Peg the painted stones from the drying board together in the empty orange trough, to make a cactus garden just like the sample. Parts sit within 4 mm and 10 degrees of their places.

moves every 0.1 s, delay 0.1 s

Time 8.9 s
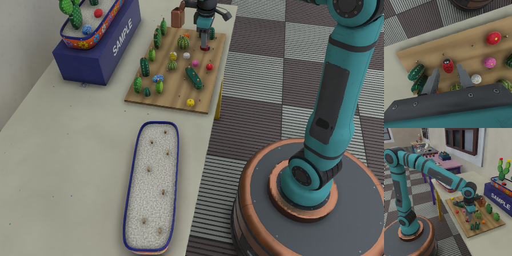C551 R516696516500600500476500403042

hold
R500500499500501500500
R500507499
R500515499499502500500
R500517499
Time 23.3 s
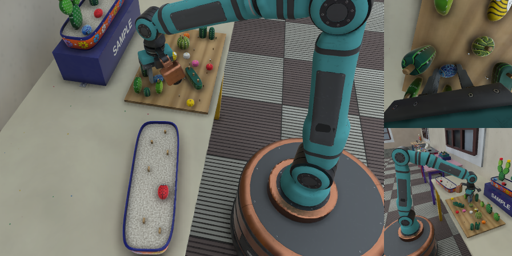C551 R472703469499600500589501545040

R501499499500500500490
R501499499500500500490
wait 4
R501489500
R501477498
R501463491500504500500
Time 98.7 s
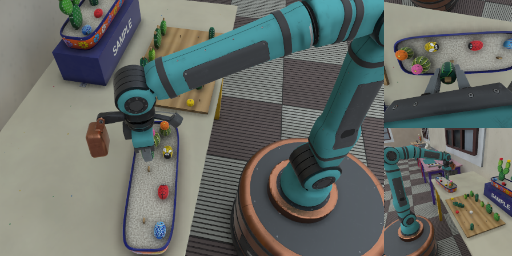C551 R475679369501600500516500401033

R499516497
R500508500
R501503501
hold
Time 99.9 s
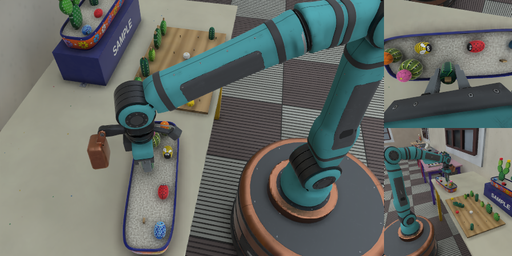C551 R474686367501600500516499401033

R501501500500499501500
R501504500
R502507500
R501508501
R501508501
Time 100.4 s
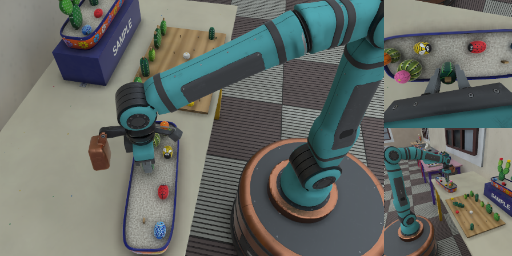C551 R474688367500600500517500401033

R501508501
R501506500
R501504500
R501501500
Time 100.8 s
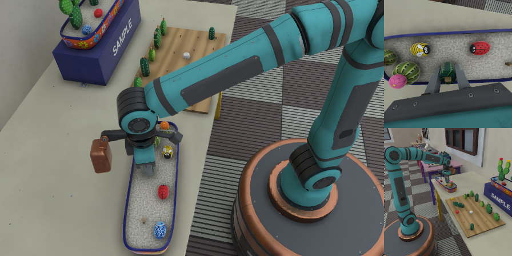C551 R474691367500600500517500401033

R501500500
hold
hold
R501500500500500500512
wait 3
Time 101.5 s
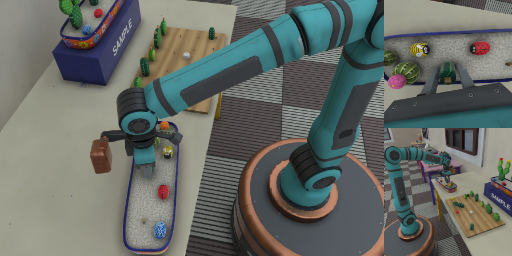C551 R474691367500600500517500401045

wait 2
R501489501
R501478501
R501466503500499500500
R501461507500498500500
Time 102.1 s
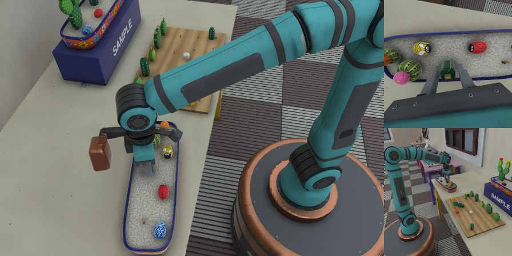C551 R474685367500600500517500402045

R500464522500496500500
R499472538500494500500
R498484554500492500500
R498492561500490500500
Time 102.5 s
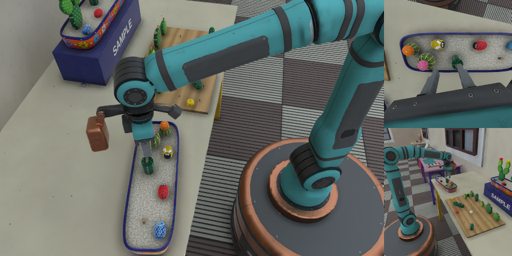C551 R474674379500600499524499403045

R498496565500488500500
R498498566500487500500
R498498566501486500500
R498499566501485500500
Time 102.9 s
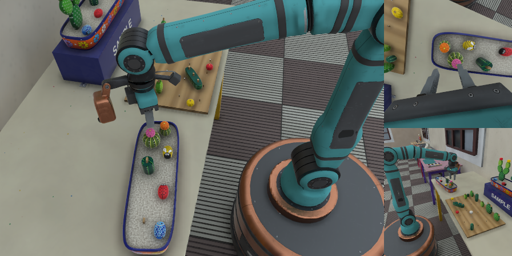C551 R473674402500600499539499408045

R498498566501484501500
R498499566501483501500
R498499566501482500500
R498499566501482500500
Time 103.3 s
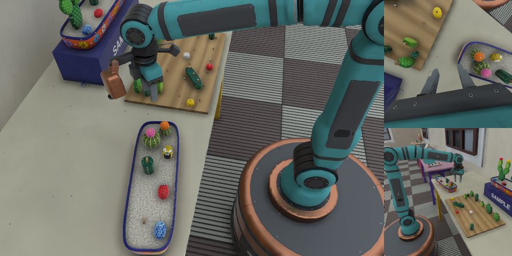C551 R472673426500600499558499418045

R497499566501482500500
R498498565501482501500
R498499565501482500500
R498499565501482500500
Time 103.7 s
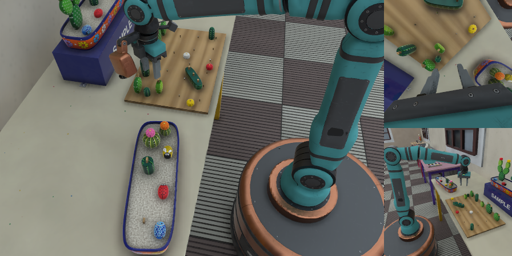C551 R471673450500600499575500434045

R497499566501483500500
R497499566501483500500
R497499565501483500500
R498499565501484500500
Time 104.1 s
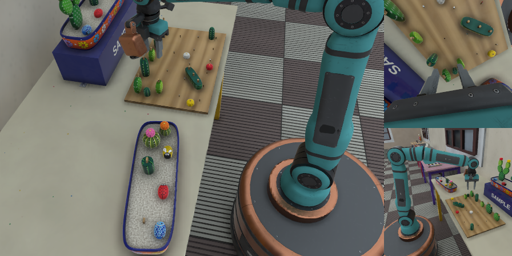C551 R470673474500600499587500451045

R498499565501485500500
R498499565501486500500
R497499564501487500500
R497500563501488500500
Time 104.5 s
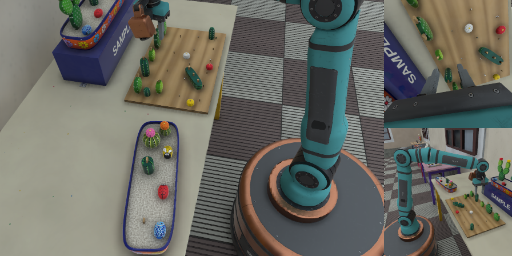C551 R469673498500600499595500468045

R497504560501490500500
R498509553501492500500
R499514538500494500500
R500516521500496500500
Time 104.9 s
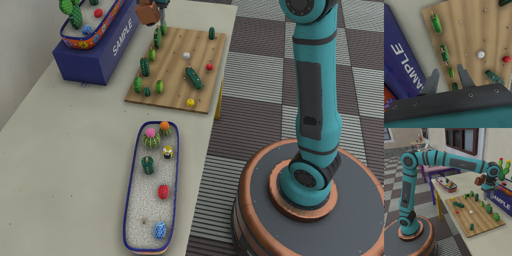C551 R468676519500600499598500479045

R501513508
R501508501
hold
R500500499
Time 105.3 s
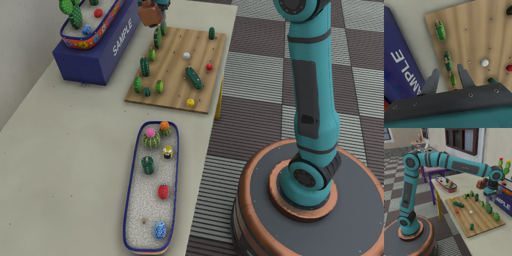C551 R469680521500600499598500481045

hold
hold
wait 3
R501498498
R501498497
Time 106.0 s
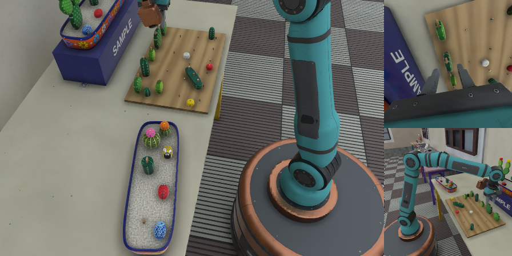C551 R468680521500600499598500481045

hold
hold
hold
R500513499501500500490
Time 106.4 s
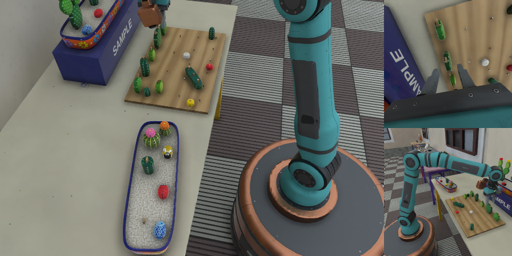C551 R468680520500600499598500481045

R500528499502500501500
R500539498
R501538498
R501528499500500500500
